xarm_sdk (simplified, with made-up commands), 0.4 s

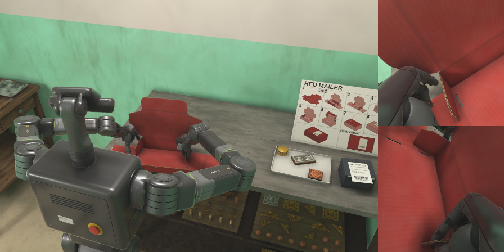R 538 -95 871, 9 -3 -100, 45 89 1, 0, tips 7 31 122, 19 37 120, 7 45 62, -10 43 56, -22 42 50. L 501 142 892, 1 -21 -98, -100 -4 0, 72, tips 15 13 123, 15 -105 124, 6 -44 74, -9 -41 66, -22 -39 59. Base. Camera -594 -537 1944, 75 28 -60, 33 -95 -3
right.set_servo_cartesian([538.2, -94.6, 871.2, 179.2, 5.5, 153.2])
right.set_gripper_position(0)
right.move_thumb(6.7, 30.5, 121.6)
right.move_index(19.2, 37.0, 120.1)
right.move_middle(6.6, 45.2, 62.4)
right.move_ring(-9.8, 43.0, 56.2)
right.move_little(-21.7, 41.7, 50.2)
left.set_servo_cartesian([500.5, 142.1, 892.3, -179.9, -12.1, -87.5])
left.set_gripper_position(638)
left.move_thumb(14.9, 12.6, 122.9)
left.move_index(14.9, -105.4, 123.7)
left.move_middle(6.4, -43.6, 74.3)
left.move_ring(-9.5, -40.5, 65.8)
left.move_little(-21.7, -39.3, 59.4)
base.move(0.0, 0.0, 0.0)

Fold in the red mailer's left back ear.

right.set_servo_cartesian([536.3, -92.8, 862.6, 179.7, 4.5, 153.6])
right.move_thumb(18.2, 61.4, 109.2)
right.move_index(24.7, 13.3, 102.2)
right.move_middle(6.6, 45.0, 62.7)
right.move_ring(-9.9, 42.6, 56.0)
right.move_little(-21.4, 41.8, 50.3)
left.set_servo_cartesian([500.4, 95.0, 891.9, -179.7, -12.1, -87.5])
left.set_gripper_position(634)
left.move_index(15.5, -105.1, 123.9)
left.move_middle(6.4, -43.6, 74.4)
left.move_ring(-9.5, -40.6, 65.4)
left.move_little(-21.1, -39.4, 58.8)
